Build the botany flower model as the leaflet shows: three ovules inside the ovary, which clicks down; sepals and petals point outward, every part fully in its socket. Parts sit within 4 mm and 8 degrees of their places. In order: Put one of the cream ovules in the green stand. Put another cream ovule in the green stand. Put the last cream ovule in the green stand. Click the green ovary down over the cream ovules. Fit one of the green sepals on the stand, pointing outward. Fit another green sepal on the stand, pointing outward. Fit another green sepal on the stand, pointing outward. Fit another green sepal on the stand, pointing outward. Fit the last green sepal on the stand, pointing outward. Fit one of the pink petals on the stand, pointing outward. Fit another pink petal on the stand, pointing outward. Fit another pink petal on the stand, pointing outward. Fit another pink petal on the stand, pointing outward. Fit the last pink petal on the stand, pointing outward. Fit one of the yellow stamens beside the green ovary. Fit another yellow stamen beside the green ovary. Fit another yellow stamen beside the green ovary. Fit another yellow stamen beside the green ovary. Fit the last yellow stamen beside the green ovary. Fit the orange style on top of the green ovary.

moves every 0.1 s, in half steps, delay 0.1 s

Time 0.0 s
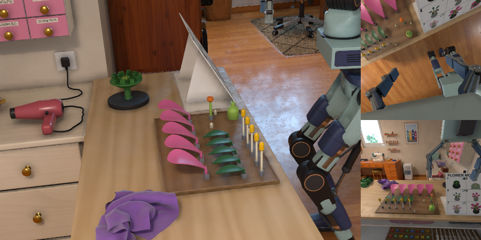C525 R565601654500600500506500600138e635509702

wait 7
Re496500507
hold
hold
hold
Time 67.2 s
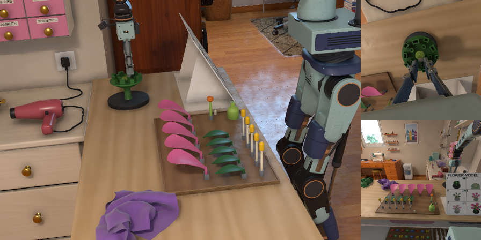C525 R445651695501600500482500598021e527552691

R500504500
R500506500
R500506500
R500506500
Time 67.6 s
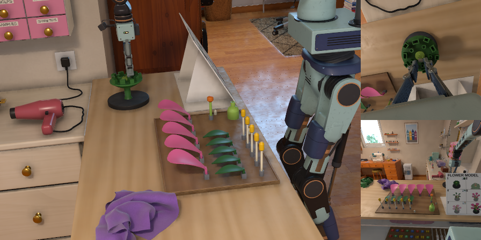C525 R445652695501600500482500598021e527553691

R500504500
R500504500
R500504500
R500504500
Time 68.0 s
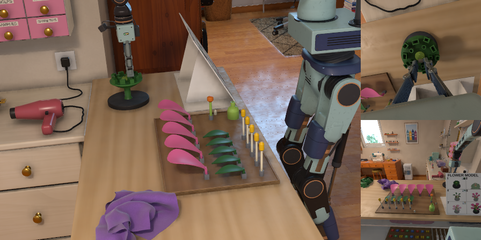C525 R445653695501600500482500598021e527553691

R500504500
R500506500
hold
R500500500
hold
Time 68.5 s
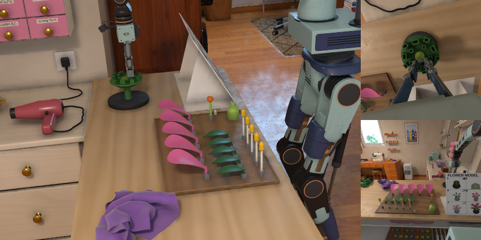C525 R445653695501600500482500598021e527553692

hold
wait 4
R499500502
R498500504
hold
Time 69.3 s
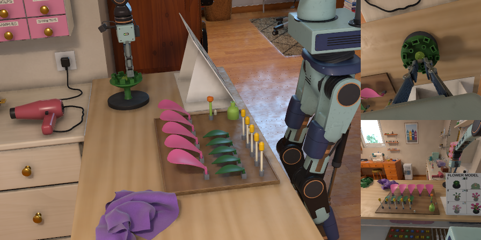C525 R445653695501600500482500598021e527553691

hold
R500502500
R500504500
hold
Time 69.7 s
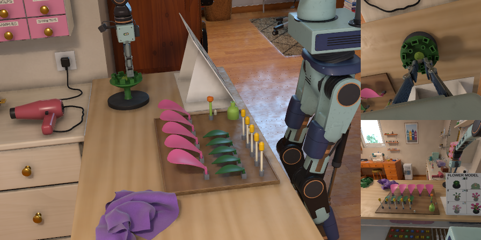C525 R445653696501600500482500598021e527554692

R500502500
R500502500
hold
hold
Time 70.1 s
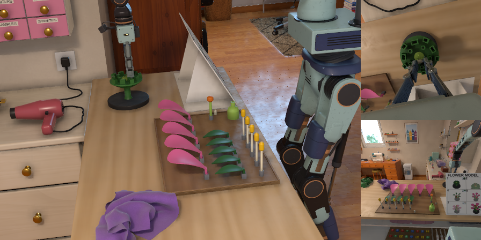C525 R445654696501600500482500598021e527554692

hold
R500502500
R498502499500500500493
hold
hold
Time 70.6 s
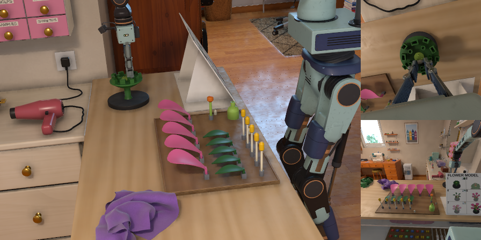C525 R445654696501600500482500598018e527555692

hold
hold
R500500500500500500494
hold
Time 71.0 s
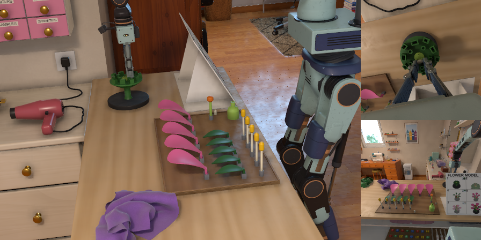C525 R445654696501600500482500598018e527555692

hold
R500498500
R500494500
R500488500
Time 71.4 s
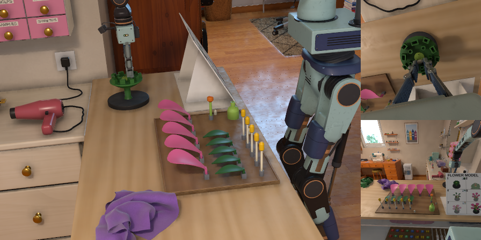C525 R445654696501600500482500598018e527554692

R500482500
R500480500
R502486501
R500490500
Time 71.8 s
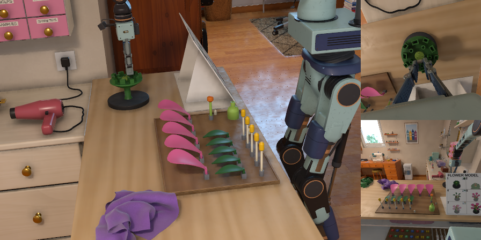C525 R445651696501600500482500598017e527553692

R500492500
hold
R500498500
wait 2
R501480492
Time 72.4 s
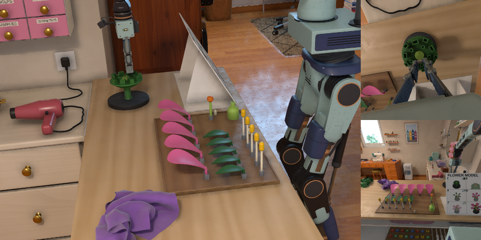C525 R445650696501600500482500598017e528552692

R505460478500498500500
R513460440500496500500
R523478408500494500500
R533498386500490500500
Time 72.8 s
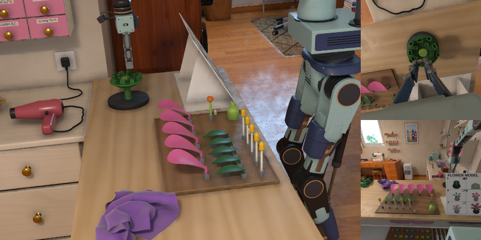C525 R446643690500600500481500598017e529546689

R544512382500488500500
R553522386500486500500
R560526393498486499500
R570528400498484499500
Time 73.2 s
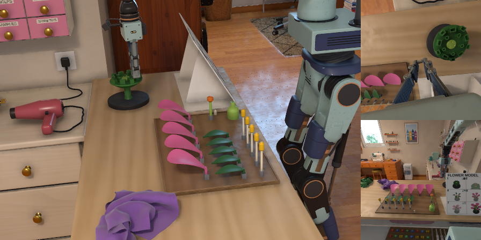C525 R455645665500600500473500596017e534538676

R579528406500482500500
R589528412500482500500
R598530421501482498500
R603528434499484497500
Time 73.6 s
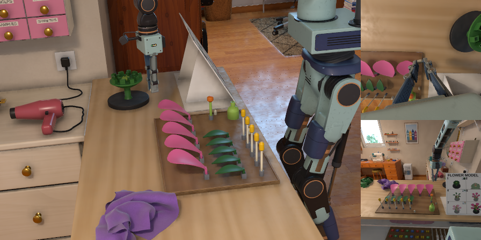C525 R474652642500600500459500591017e542529664

R611528442499484497500
R615526452500484500500
R620526461500484500500
R622526471501486498500
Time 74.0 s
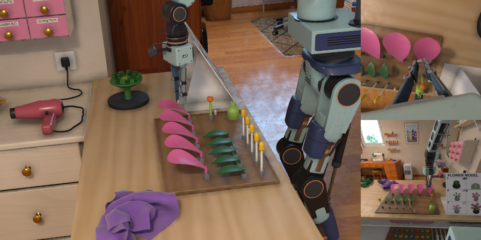C525 R495658631500600500450500586017e548523659

R621526479501488498500
R616530486498492499500
R604532491498494499500
R587536497501494498500
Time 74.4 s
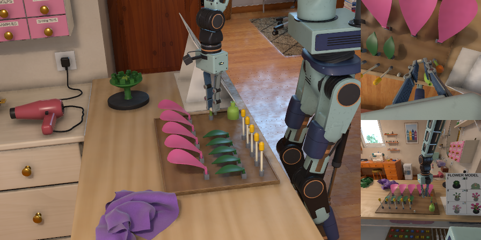C525 R521664626499600500442500582017e557517652

R564536498501496498500
R541536501
R522532501
R509520500
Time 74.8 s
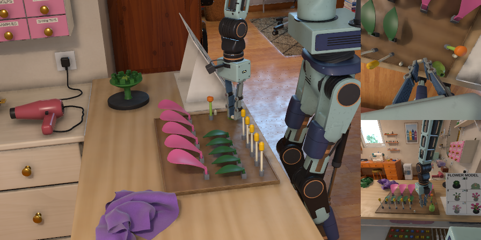C525 R536672626500600500440500580017e559520645

R503510499
R500506500
hold
hold
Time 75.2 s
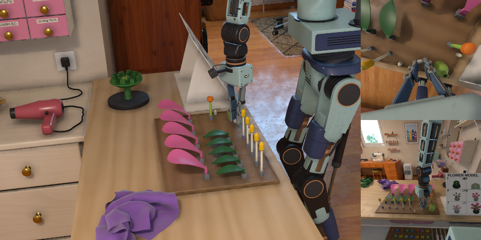C525 R537675626500600500440500580017e558521645

hold
hold
R500504500
R500508500
R500510500
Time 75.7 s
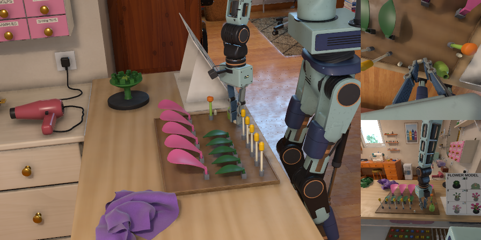C525 R537675626500600500440500580017e558521645

R500510500
R500508500
R500506500
R499504502
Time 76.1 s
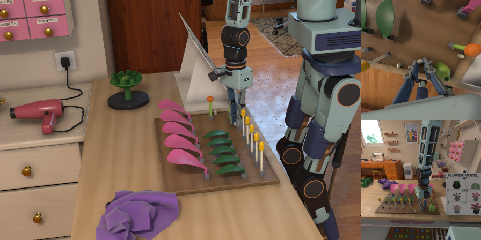C525 R537677626500600500440500580017e557523644

R499504502
R500500500
hold
hold
hold
